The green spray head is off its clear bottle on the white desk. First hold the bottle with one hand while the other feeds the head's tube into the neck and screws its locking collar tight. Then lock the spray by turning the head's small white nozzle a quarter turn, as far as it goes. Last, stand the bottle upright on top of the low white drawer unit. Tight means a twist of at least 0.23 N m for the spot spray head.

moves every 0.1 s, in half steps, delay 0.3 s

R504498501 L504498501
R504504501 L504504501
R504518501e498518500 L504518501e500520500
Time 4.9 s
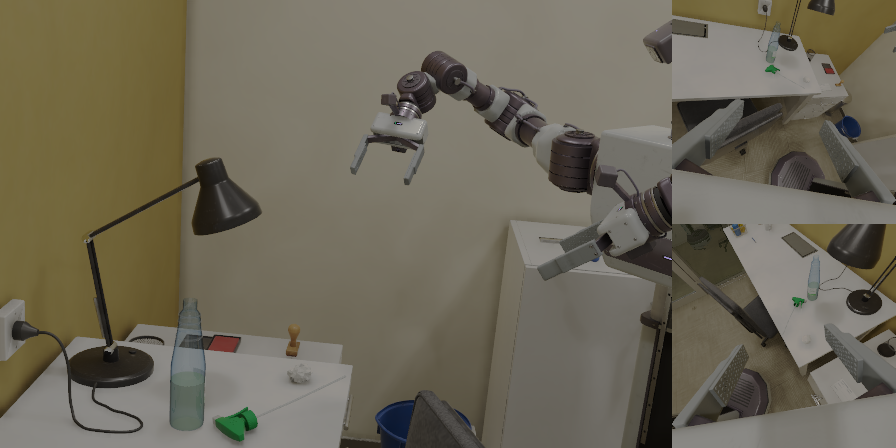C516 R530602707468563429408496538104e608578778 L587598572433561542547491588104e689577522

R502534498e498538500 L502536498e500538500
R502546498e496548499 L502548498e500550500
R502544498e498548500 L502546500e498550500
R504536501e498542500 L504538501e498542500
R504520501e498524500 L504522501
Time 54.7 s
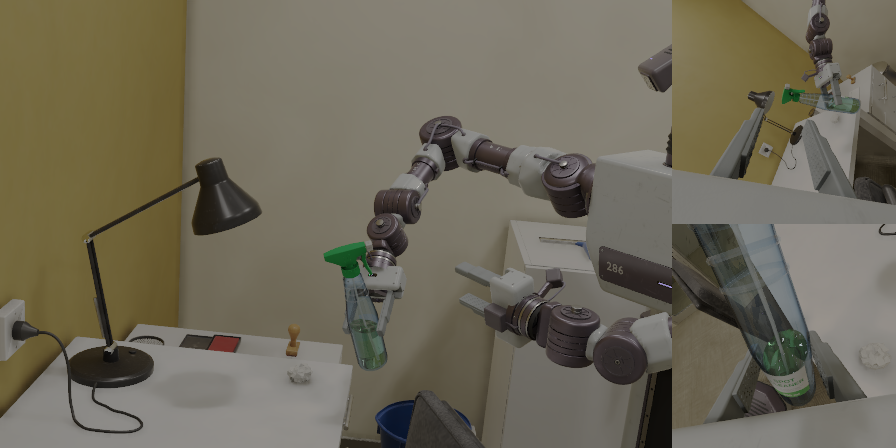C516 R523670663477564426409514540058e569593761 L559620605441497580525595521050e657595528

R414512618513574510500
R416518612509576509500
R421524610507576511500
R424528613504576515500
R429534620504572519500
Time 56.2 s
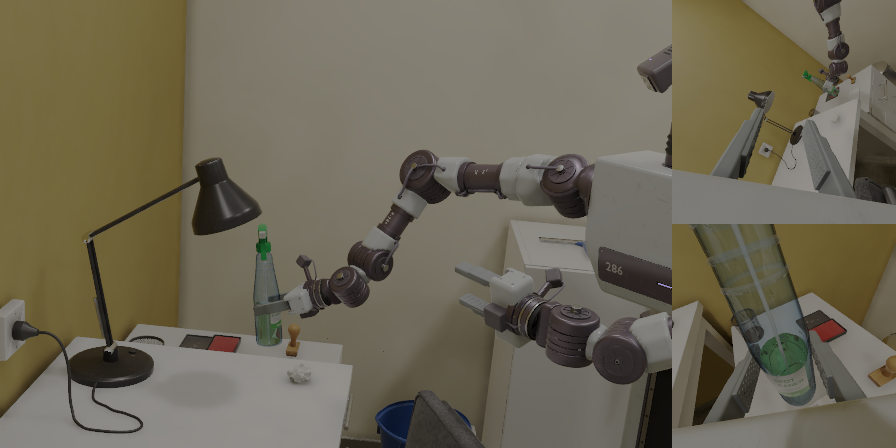C516 R467698758415535540542500591058e559615748 L559620606441497580525595521050e657594528

R486580514
R493562505
R502540500
R506520499
R506512497
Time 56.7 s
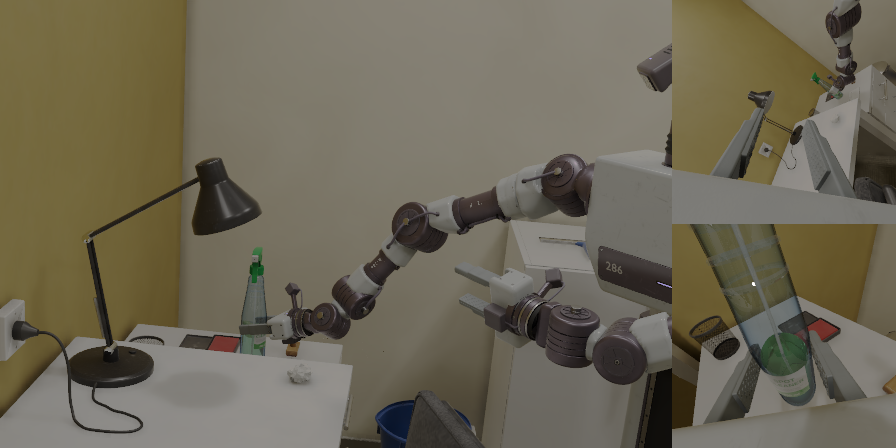C516 R462715767417530547549502587058e558635735 L559620605441497580525595521050e657595528

R504504497
hold
R504502497500500500500
hold
hold
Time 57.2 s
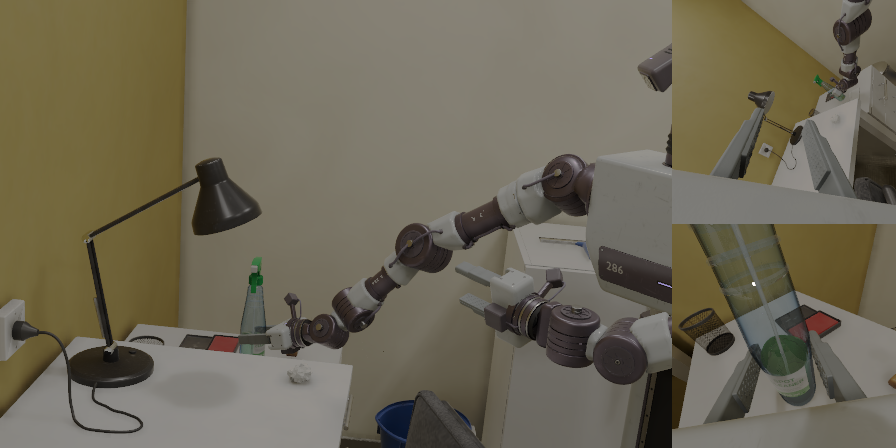C516 R462720767417529547550501587058e560645728 L559620605441497580525595521050e657595528

hold
hold
hold
R502496500500500500500
hold
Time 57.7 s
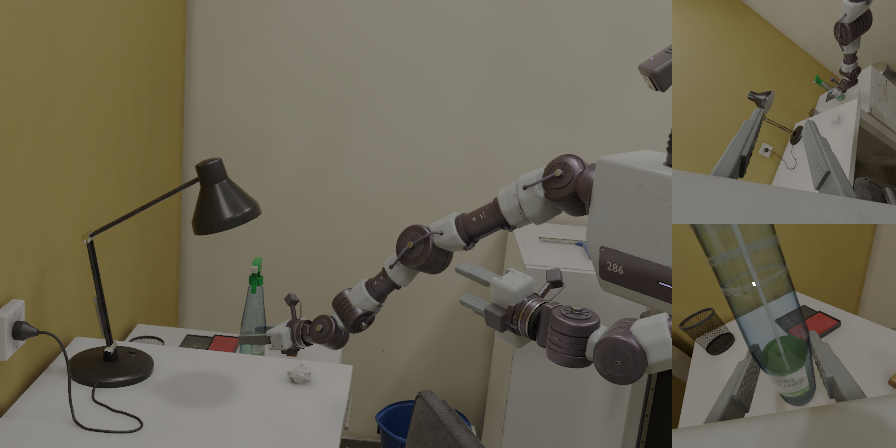C516 R462720767417529547550501587058e560646728 L559620605441497580525595521050e657595528

hold
R504496499
hold
R504494499
hold
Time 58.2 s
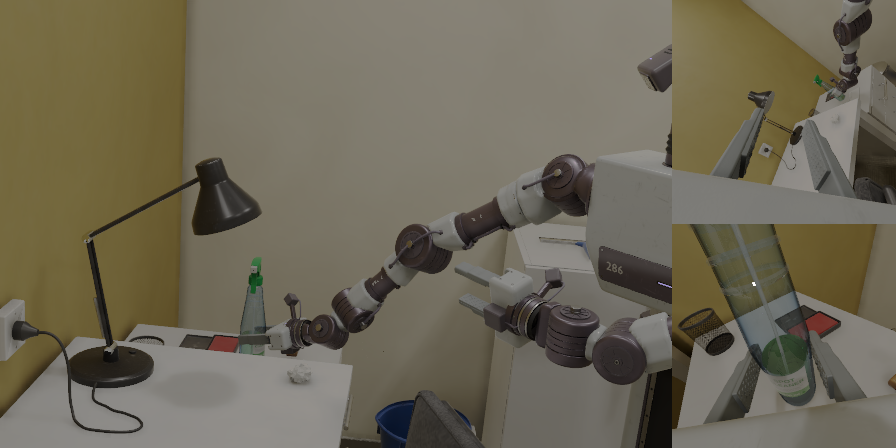C516 R462720767417529547550501587058e560645728 L559620606441497581525595521050e657595528

R502494500
hold
R502496500500500500509
hold
R504496499500500500510
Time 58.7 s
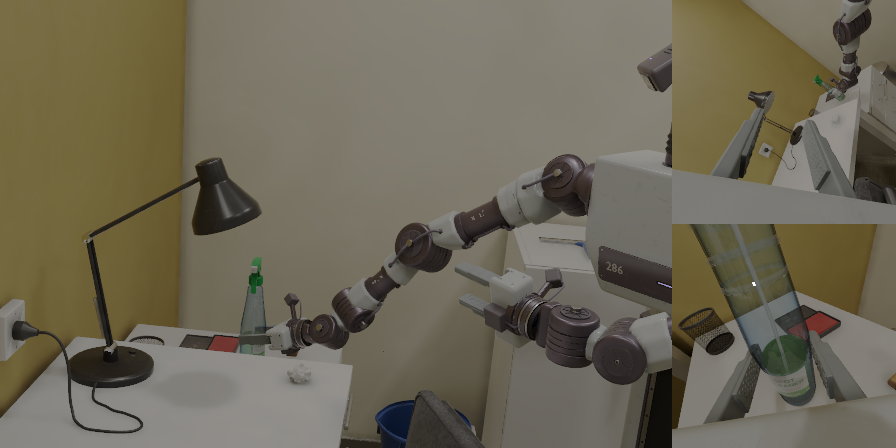C516 R462720767417529547550501587058e560645728 L559620606441497581525595521050e657595528

R504496499500500502503
hold
R502498498500500500500
R502496500500500500518
hold
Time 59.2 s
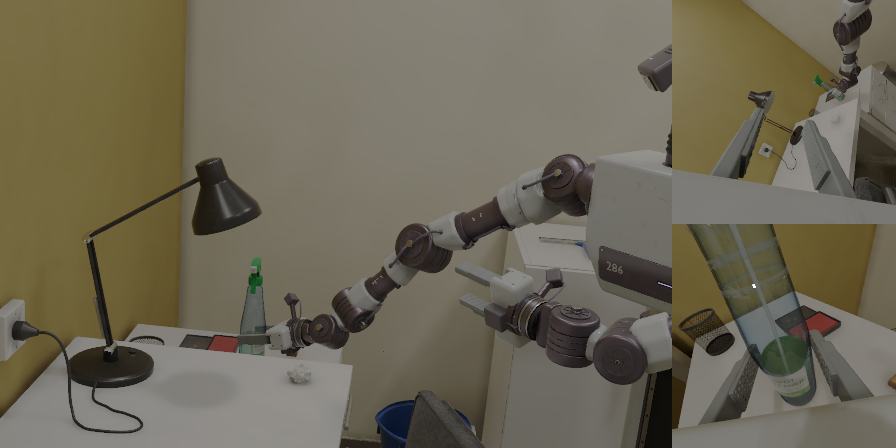C516 R462720767417529547550501587062e560645728 L559620605441497580525595521050e657595528

hold
R504496499
hold
hold
R509496495500500500506
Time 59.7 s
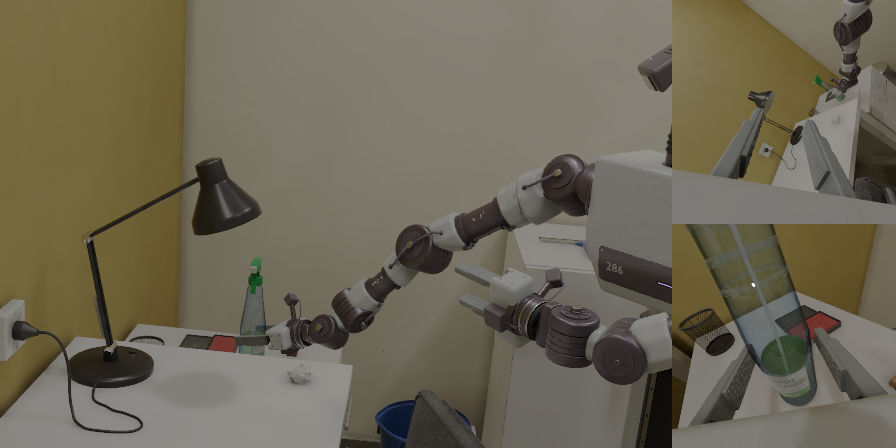C516 R462720767417529547550501587080e560646728 L559620605441497580525595521050e657595528

R524494487
R542488475498500500513
R559478464
R570464459
R572450459
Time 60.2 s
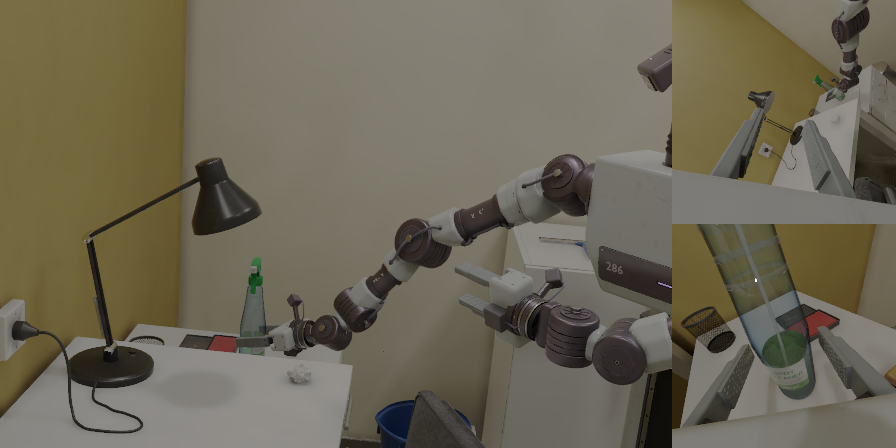C516 R465720766417529547550501587087e560643730 L559620605441497581525595521050e657595528

R565444466
R550452472
R533466482
R515482490
hold
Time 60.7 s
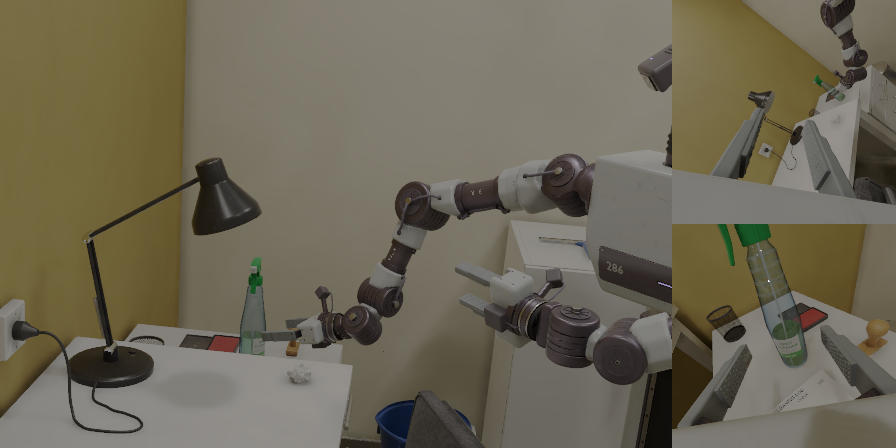C516 R481710756417530547550502587093e559626744 L559620605441497581525595521050e657595528

hold
hold
hold
hold
hold
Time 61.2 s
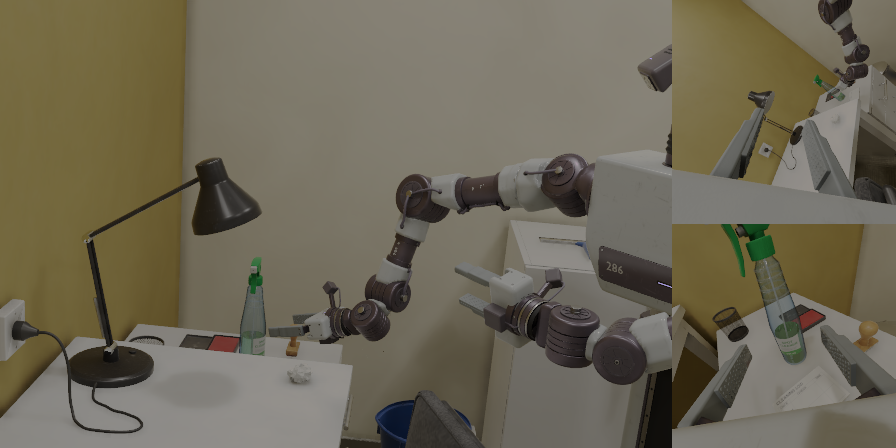C516 R484707755417530547550502587093e559622746 L559620606441497581525595521050e657595528

hold
hold
hold
hold
hold
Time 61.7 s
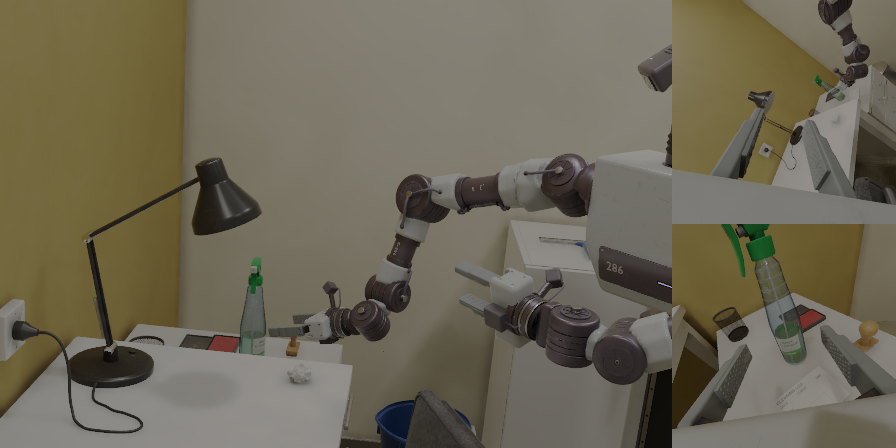C516 R484707755417530547550502587093e559622746 L559620605441497581525595521050e657595528

hold
hold
hold
hold
hold
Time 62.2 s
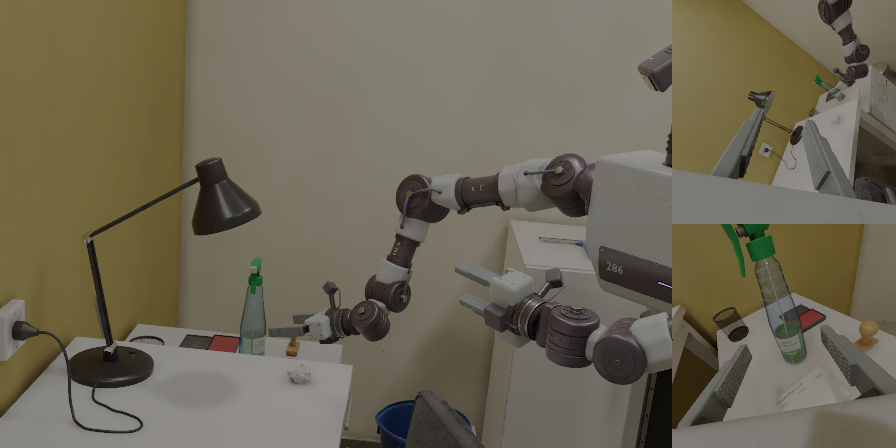C516 R484707755417530547550502587093e559622746 L559620605441497581525595521050e657595528

hold
hold
hold
hold
hold
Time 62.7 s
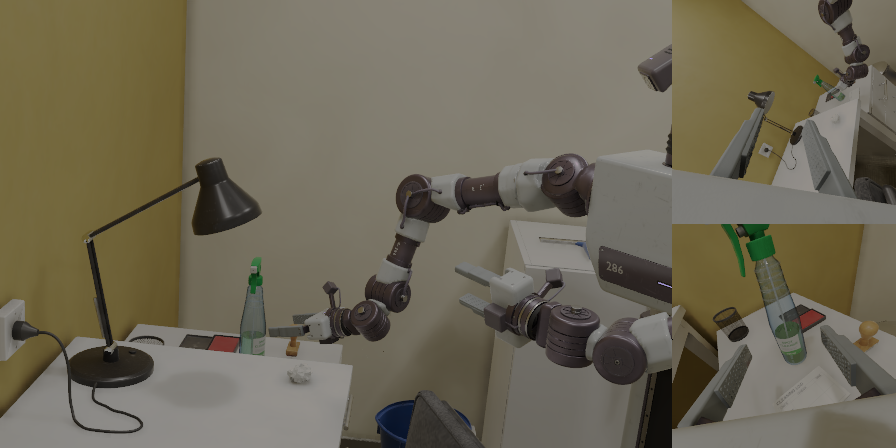C516 R484707755417530547550502587093e559622746 L559620605441497581525595521050e657595528

hold
hold
hold
hold
hold
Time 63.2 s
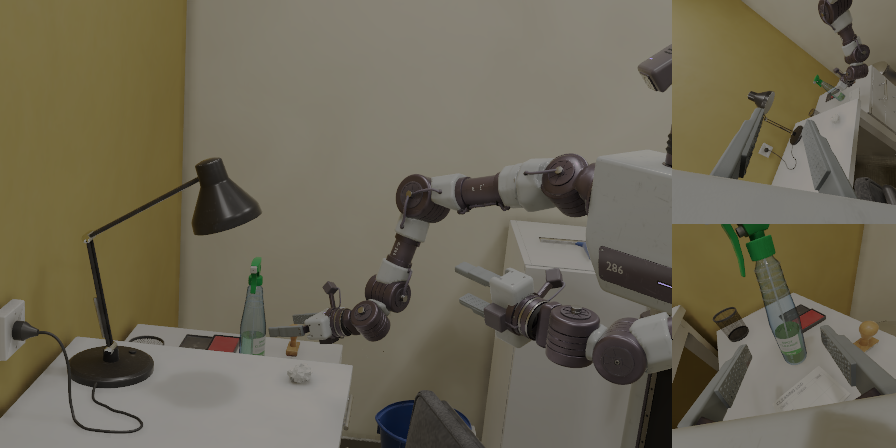C516 R484707755417530547550502587093e559622746 L559620605441497581525595521050e657595528

hold
hold
hold
hold
hold
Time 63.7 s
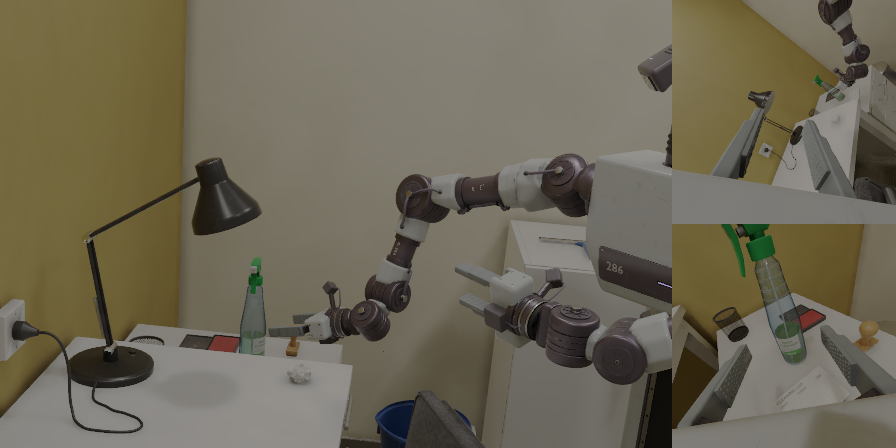C516 R484707755417530547550502587093e559622746 L559620605441497581525595521050e657595528

hold
hold
hold
hold
hold
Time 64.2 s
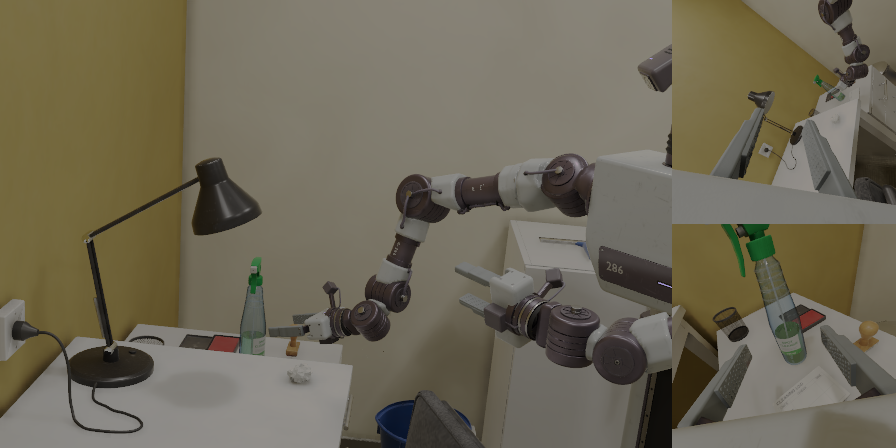C516 R484707755417530547550502587093e559622746 L559620605441497581525595521050e657595528

hold
hold
hold
hold
hold
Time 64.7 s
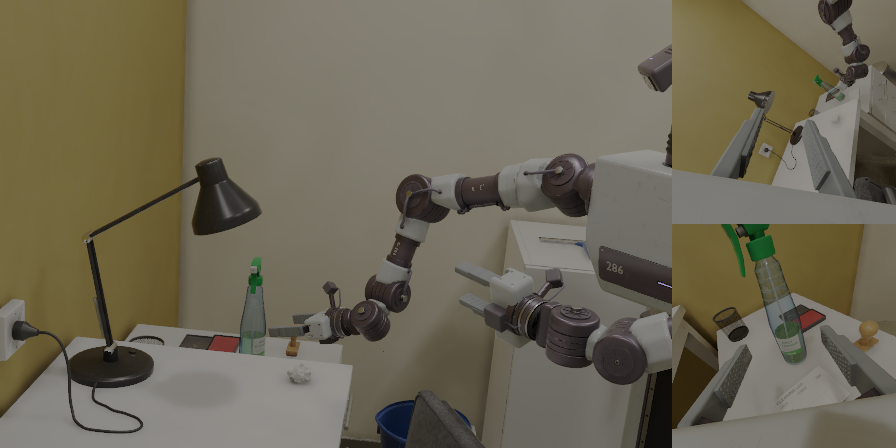C516 R484707755417530547550502587093e559622746 L559620605441497581525595521050e657595528

hold
hold
hold
hold
hold
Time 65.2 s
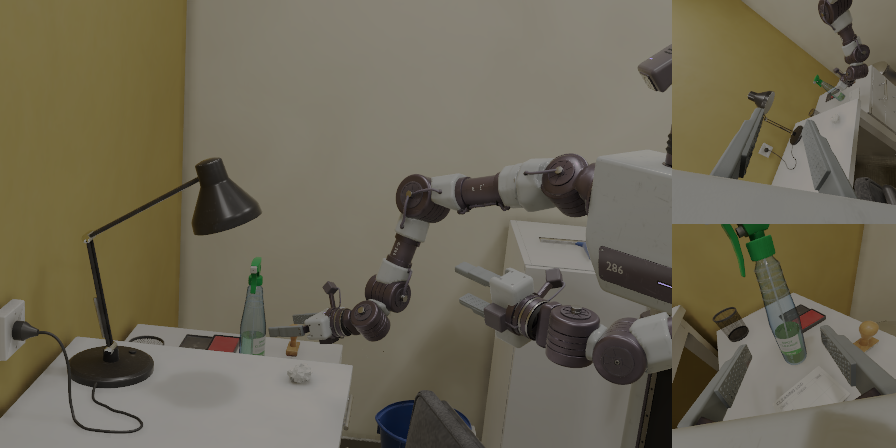C516 R484707755417530547550502587093e559622746 L559620605441497581525595521050e657595528

done
